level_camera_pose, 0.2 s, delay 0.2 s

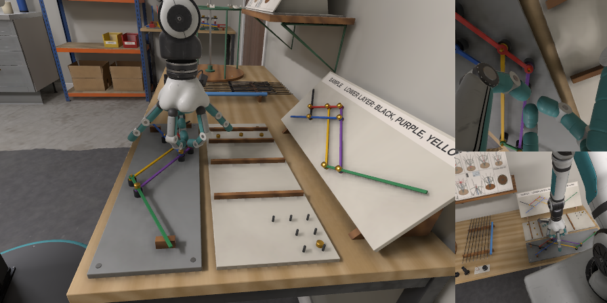R -82 280 519, 0 100 0, 30 0 -95, 13, tips 0 -14 132, 110 -36 132, 9 12 132, -9 11 132, -111 -36 131. Camera 320, 2 49 87, 100 -4 0
R480570380500600500530500405013t500500500i500500500m500500500r500500500l500500500

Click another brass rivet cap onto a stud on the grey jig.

R499569393500600500575500433014i502500498l498500498
